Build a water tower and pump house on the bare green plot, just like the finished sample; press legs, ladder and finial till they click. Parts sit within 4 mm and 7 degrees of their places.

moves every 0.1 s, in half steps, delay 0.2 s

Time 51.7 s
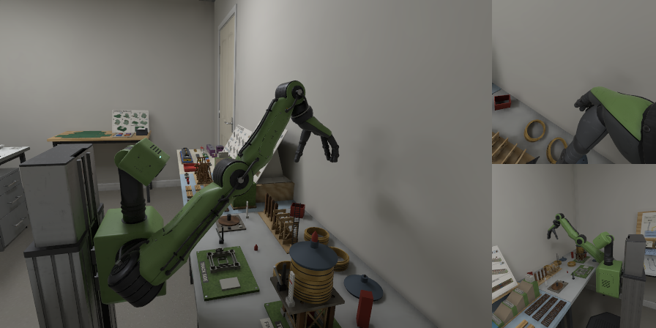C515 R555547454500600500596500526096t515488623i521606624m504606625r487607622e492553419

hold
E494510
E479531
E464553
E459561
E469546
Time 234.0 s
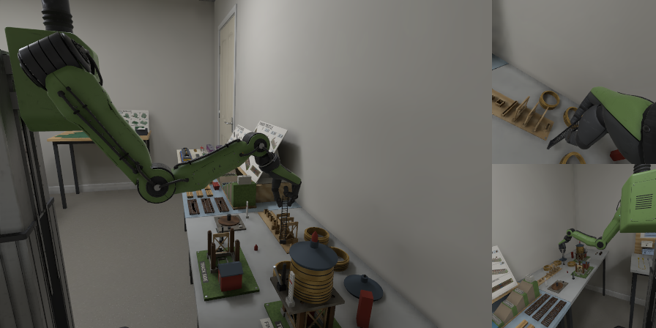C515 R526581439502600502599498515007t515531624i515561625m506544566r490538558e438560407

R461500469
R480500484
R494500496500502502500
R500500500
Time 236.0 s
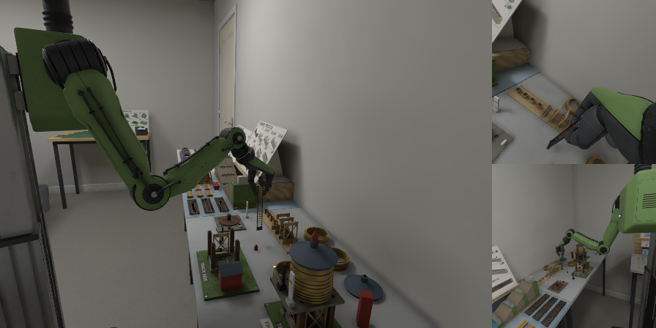C515 R514581464502600501595498531007t515531624i515561625m506544566r490538558e437564415

R482500490
R462502479500502502500
R440504465499504504500
R428504458497504505500
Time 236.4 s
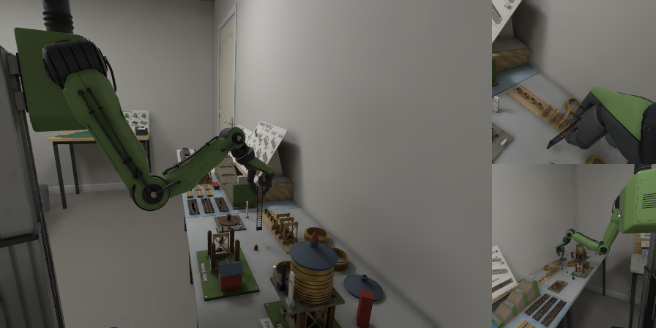C515 R511581462501600501595498530007t515531624i515561625m506544566r490538558e434565413

R416508453
R415510453500502502500
R420510456
R429510461502502500500
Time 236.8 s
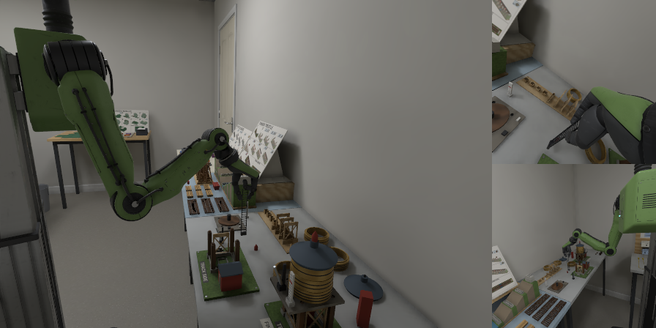C515 R496583454499600500596501528007t515531624i515561625m506544566r490538558e422569402

R446510469
R464506479
R481502491
R494502499
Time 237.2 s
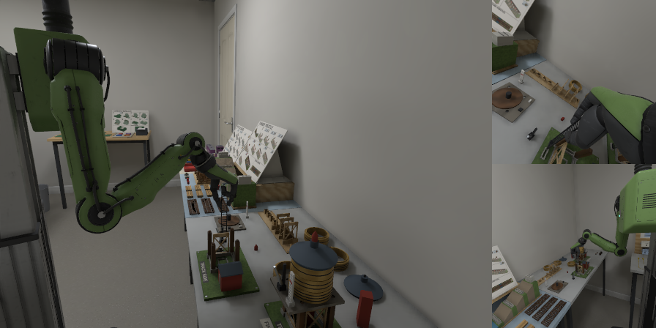C515 R482584445500600501596500527007t515531624i515561625m506544566r490538558e411569392

hold
hold
R500510500
R502518500
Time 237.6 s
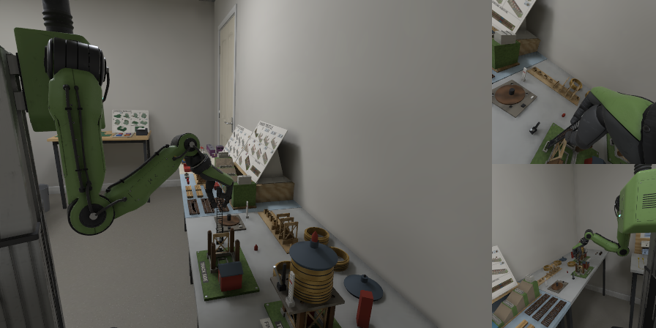C515 R481585445499600501596501527007t515531624i515561625m506544566r490538558e411569392

R500520500
R502516500
R500514500
R500514500502500500500
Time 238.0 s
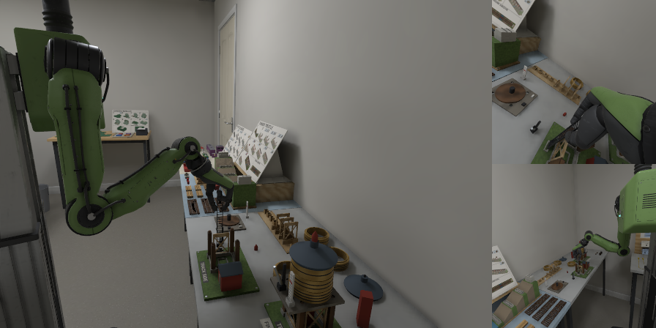C515 R481588445499600501596501527007t515531624i515561625m506544566r490538558e409569391

R500514500
R500512500
R500508500
hold
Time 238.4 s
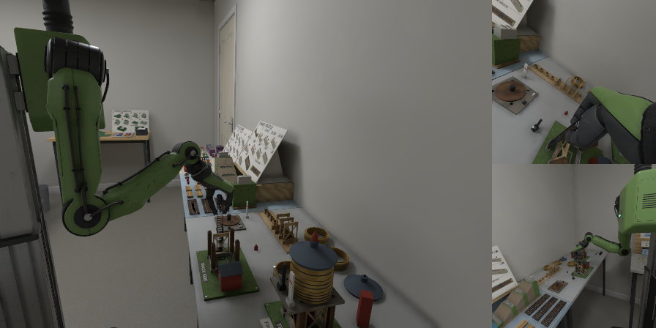C515 R481591445499600502596501527007t515531624i515561625m506544566r490538558e408569390

hold
Rt501504499i501496499
Rt500499500i500499500
Rt500498500i500501500
Rt500498500i500503500
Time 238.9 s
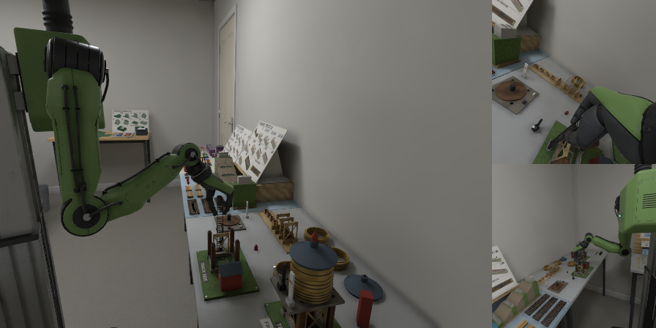C515 R481591445499600502596501527008t515530624i516562625m506544566r490538558e408569390

Rt500497500i500504500
Rt500496500i500505500m500500502r500500502
Ri499504500m500501503r500501504
Ri499503500m500501504r500501504
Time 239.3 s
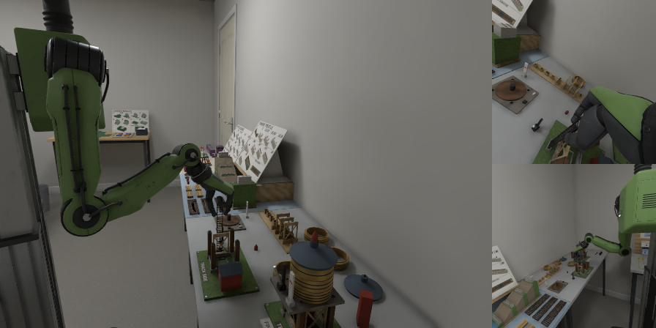C515 R481592445499600502596501527015t515526624i516567625m506544567r490538560e408569390

Rm500501503r500501504
Rm500500502r500501504
Rm500500502r500501503
Rm500500502
